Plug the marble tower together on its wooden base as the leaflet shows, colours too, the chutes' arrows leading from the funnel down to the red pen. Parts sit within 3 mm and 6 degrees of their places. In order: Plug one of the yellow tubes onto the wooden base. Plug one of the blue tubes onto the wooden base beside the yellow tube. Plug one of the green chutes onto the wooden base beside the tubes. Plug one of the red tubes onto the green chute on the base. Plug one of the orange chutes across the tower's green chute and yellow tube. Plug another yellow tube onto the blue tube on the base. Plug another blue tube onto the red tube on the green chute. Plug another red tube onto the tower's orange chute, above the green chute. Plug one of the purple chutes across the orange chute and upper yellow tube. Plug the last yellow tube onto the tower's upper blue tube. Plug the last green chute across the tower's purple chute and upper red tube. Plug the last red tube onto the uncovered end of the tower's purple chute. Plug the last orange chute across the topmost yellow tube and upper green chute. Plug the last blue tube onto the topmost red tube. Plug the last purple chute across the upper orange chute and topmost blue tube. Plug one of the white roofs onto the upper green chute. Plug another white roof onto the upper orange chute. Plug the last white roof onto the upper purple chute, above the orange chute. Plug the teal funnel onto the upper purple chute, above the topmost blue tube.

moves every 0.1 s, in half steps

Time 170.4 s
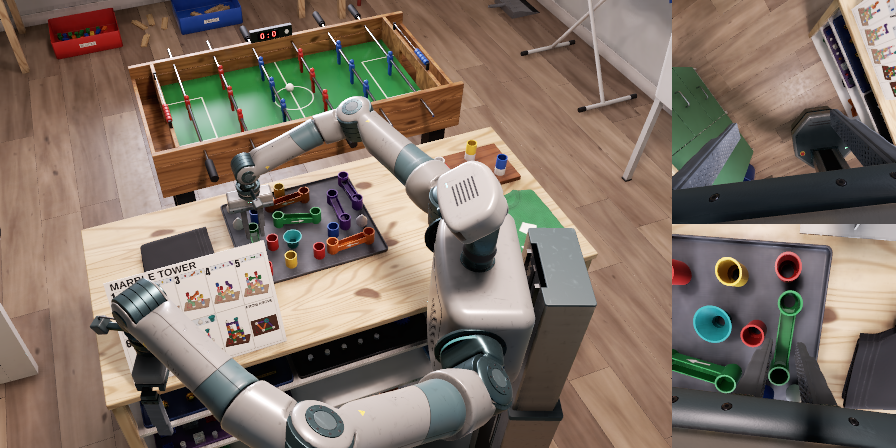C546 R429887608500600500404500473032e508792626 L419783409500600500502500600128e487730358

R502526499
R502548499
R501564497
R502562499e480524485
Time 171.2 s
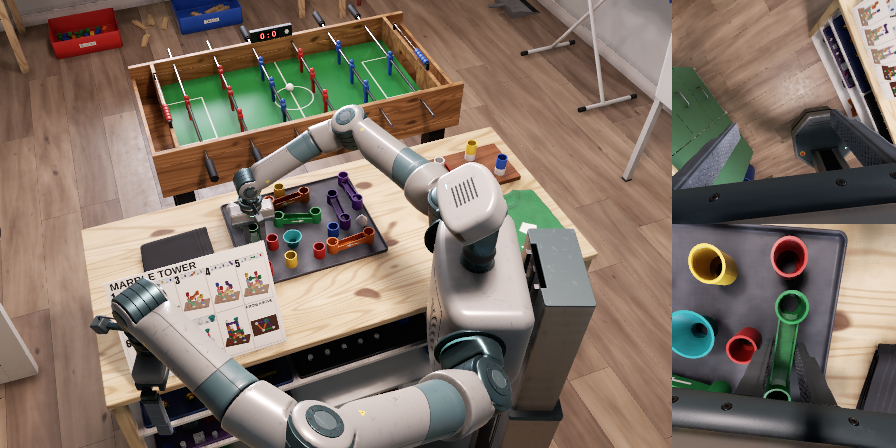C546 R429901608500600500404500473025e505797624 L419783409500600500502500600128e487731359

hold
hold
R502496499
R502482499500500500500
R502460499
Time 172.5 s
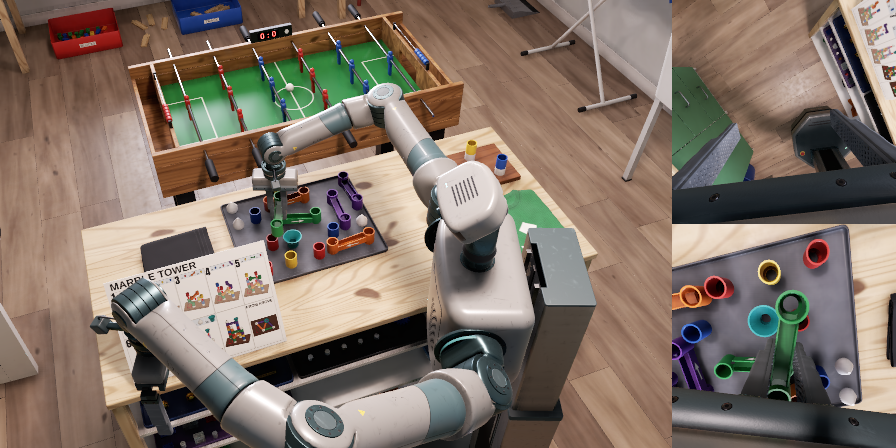C546 R451877619499600500400499507024e529788636 L419783409500600500502500600128e487730358

R653490581500570500500
R653494581499570498500
R651494582499568498500
R651492582499568498500
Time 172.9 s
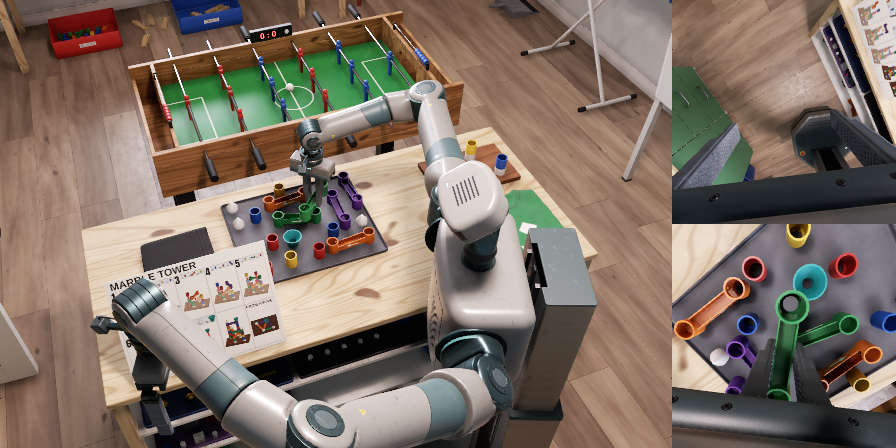C546 R477876632499600500411499547024e557789641 L419783409500600500502500600128e487730359

R653492581499568498500e654512496
R653492581499568498500e654518487
R652494579500568500500
R651492582500568500500
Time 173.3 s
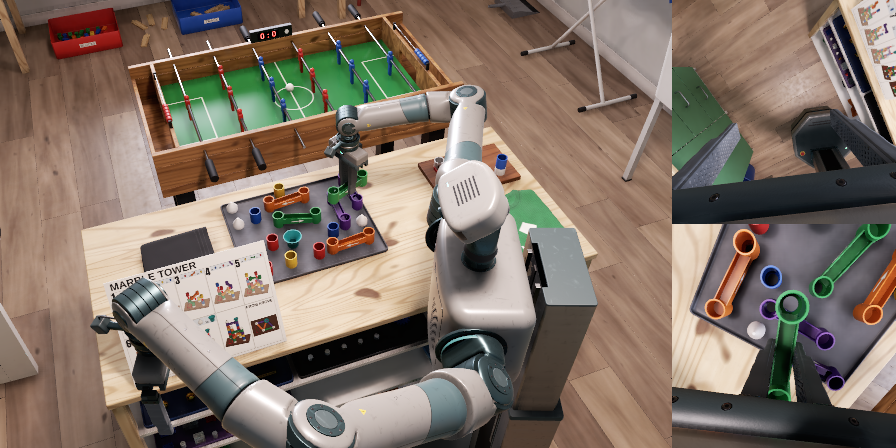C546 R504875646499600500438500578024e585792638 L419783409500600500502500600128e487730359

R653494581502570499500e632508465
R653492581501570497500e625504459
R653492581499568498500e614506456
R651492582500568500500e602502455
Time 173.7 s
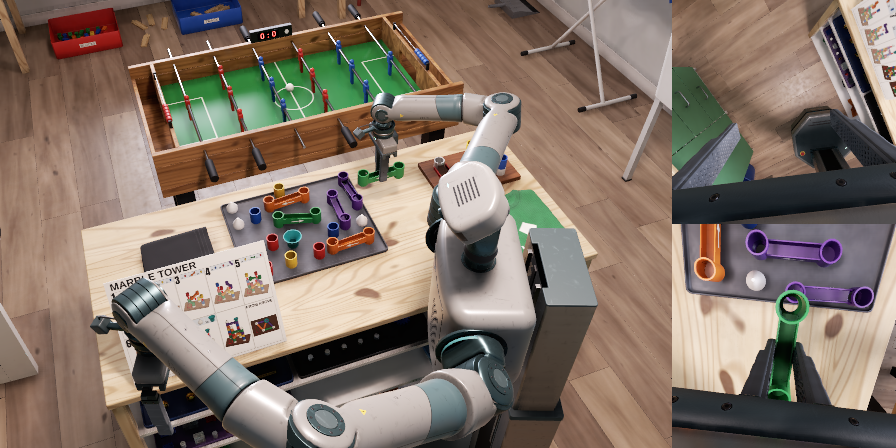C546 R530874660499600499474500597024e607793631 L419783409500600500502500600128e486731359

R651492582500568500500e593506453
R651494582502568499500e582506453
R651492582502568499500e570502457
R653494581501568497500e558500463
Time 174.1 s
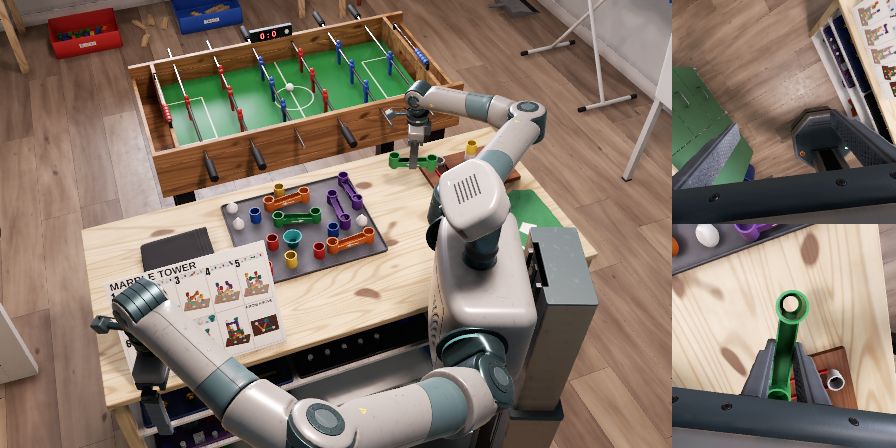C546 R557873673499600500515500599024e622794622 L419783409500600500502500600128e486730358

R653492581501570497500e549498467
R650494580502568499500e540500472
R641504576502564499500e526506481
R625516566502556499500e514512489
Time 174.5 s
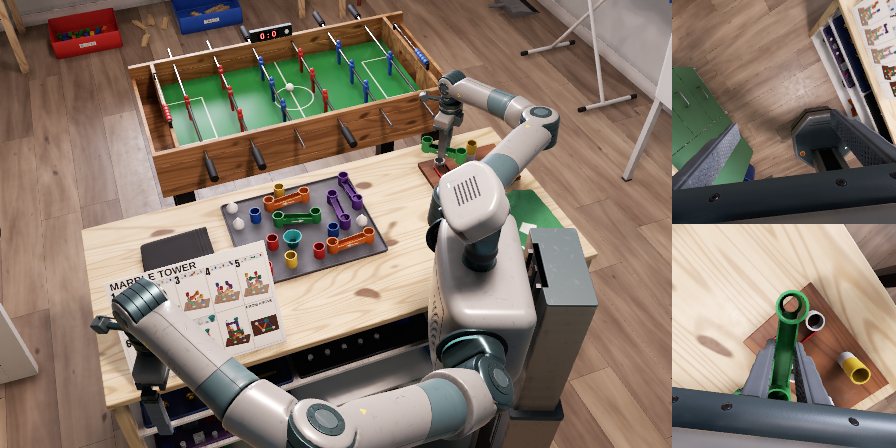C546 R582873686499600500553501585024e629794616 L419783409500600500502500600128e486731359

R589536546502540499500
R551552526502522499500
R520560510
R504552505502502499500
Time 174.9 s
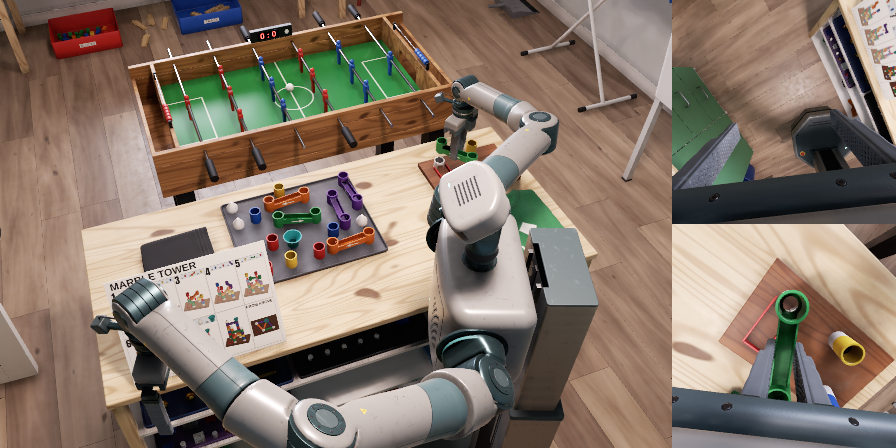C546 R591882691499600500564501577024e629798616 L419783409500600500502500600128e486731359

R502534499
R502514499
R501502497500500500500
hold
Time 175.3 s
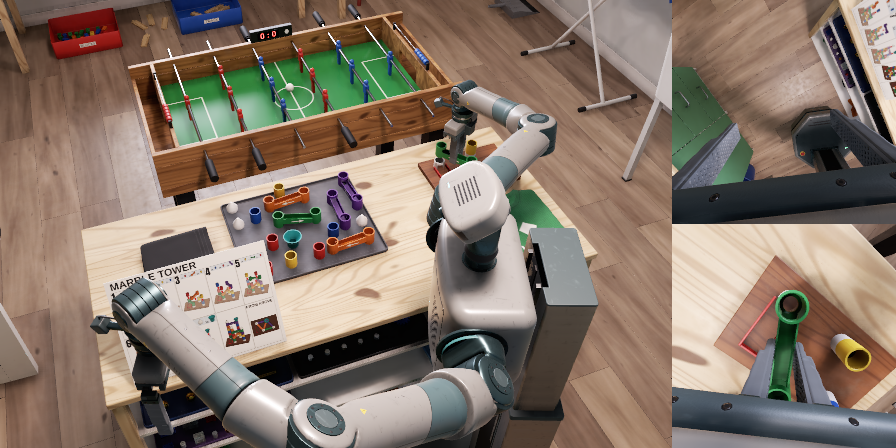C546 R591886691500600500564500577024e629800616 L419783409500600500502500600128e486731359

hold
R502512499
R502524499e496520497
R502532499
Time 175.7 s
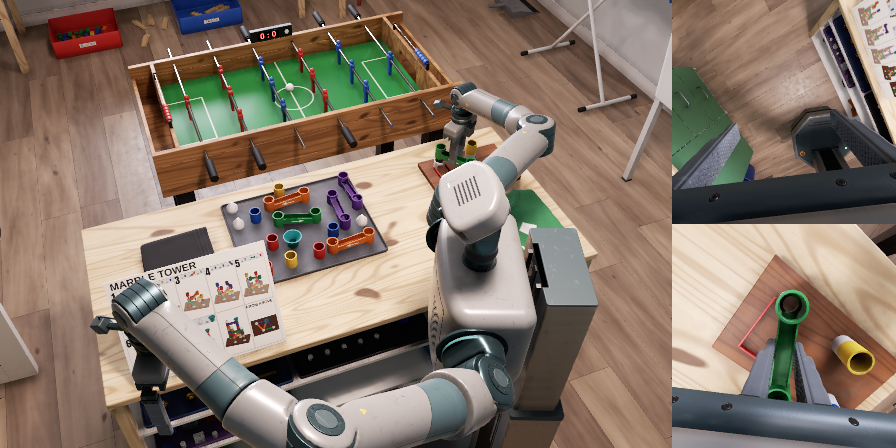C546 R591888691500600500564500577024e628801617 L419783409500600500502500600128e486731359

R502528499
R501524497
R501516497
R502512499
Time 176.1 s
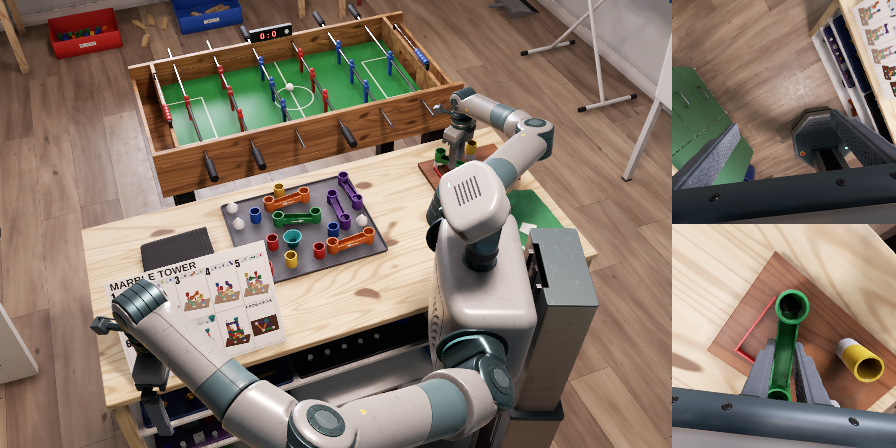C546 R591892691500600500564500577024e628804616 L419783409500600500502500600128e486730359

hold
hold
hold
R502502499501500502519
R502500499
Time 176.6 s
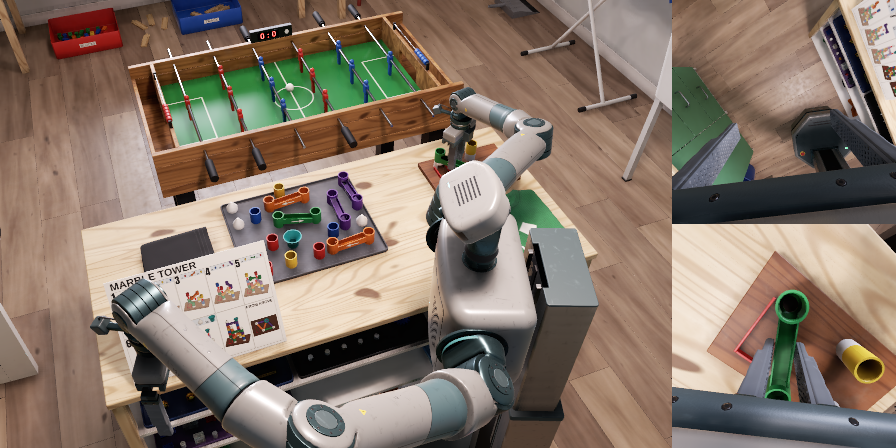C546 R591893691500600500564500577043e627804617 L419783409500600500502500600128e486730359

R502496499
R501490497500500500500
R503480496
R503466496
